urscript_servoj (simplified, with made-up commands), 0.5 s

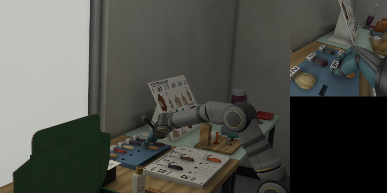R joints 8 27 -5 85 -53 36 129, 630 -194 18, 64 0 -77, 0 -100 0, 16, tips 12 19 105, 13 59 105, 5 36 62. Torso joints 319. Base. Camera -80 1161 521, 47 -86 -19, -87 -48 5
servoj([0.1369, 0.4703, -0.0786, 1.4883, -0.9259, 0.6198, 2.2475])
rq_move(205)
set_thumb([0.012, 0.019, 0.105])
set_index([0.013, 0.059, 0.105])
set_middle([0.005, 0.036, 0.062])
set_torso([0.319])
set_base([0.000, 0.000, 0.0000])

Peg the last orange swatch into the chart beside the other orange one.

servoj([0.1352, 0.4804, -0.0807, 1.4810, -0.9288, 0.6167, 2.2527])
rq_move(255)
set_thumb([0.013, 0.025, 0.104])
set_index([0.013, 0.054, 0.105])
set_base([0.000, 0.000, -0.0001])
